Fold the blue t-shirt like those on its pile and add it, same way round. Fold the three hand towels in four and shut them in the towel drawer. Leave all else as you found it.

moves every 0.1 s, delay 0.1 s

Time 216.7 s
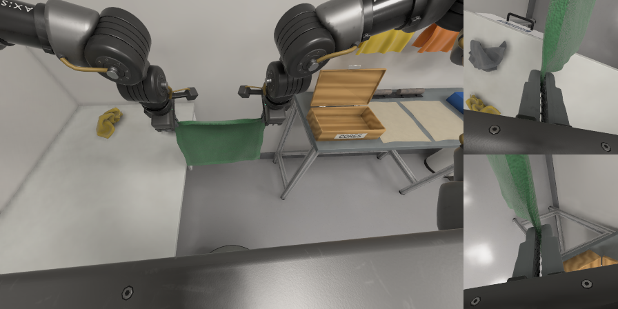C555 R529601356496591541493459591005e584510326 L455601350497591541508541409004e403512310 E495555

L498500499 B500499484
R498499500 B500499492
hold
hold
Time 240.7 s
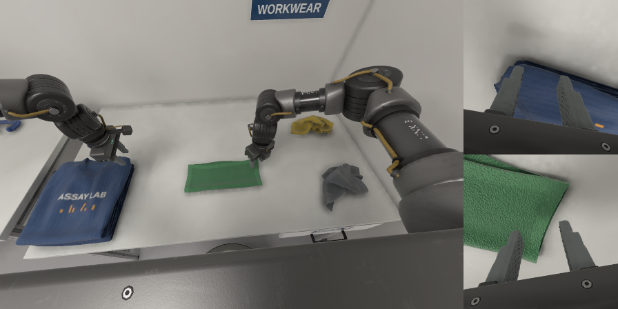C555 R529657347500600500583500555043e582562335 L399633338499599514509514401040e363537290 E495555

R500508494498518505500 L477491490500500500500
R501510495498518505500 L490496495
R501513496498518505500
R501514497499518505500
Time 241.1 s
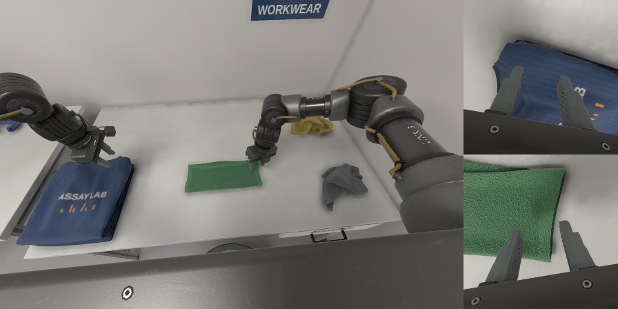C555 R529660345494600498594507533043e586566334 L391630334499599514509514401040e358536282 E495555

R501514498499518505500
R500513498499517505500e511512494
R501509499499511503500
R501505499
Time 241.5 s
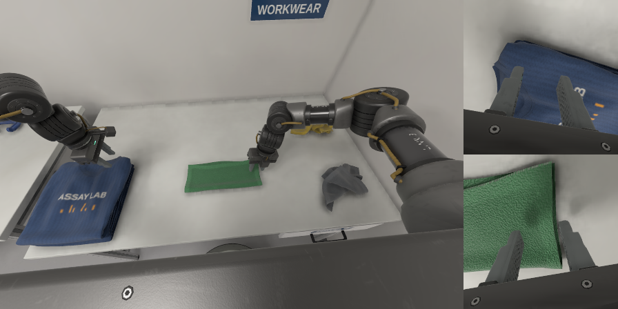C555 R529666344487599499598513511043e591572331 L391631334499599514509514401040e357536281 E495555

hold
hold
hold
R499502500 L500500500
R499505500
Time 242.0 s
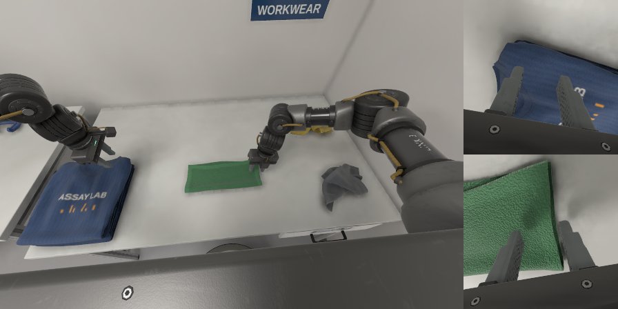C555 R529667344487599499599513510043e592573331 L391631334499599514509514401040e357536282 E495555

R500508500
R500509500
R500509499
R499508499
